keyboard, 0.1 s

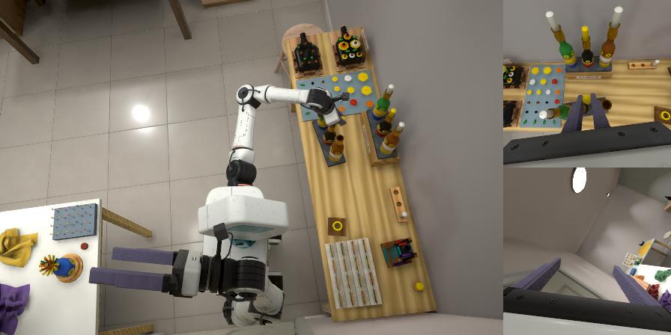R -329 671 62, -97 -24 8, -20 91 36, 128. L 224 1396 690, 44 89 10, 24 -1 -97, 19. Base. Camera 1694, -10 94 33, 99 10 0

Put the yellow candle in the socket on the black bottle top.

L> a6 f13 w7 x19
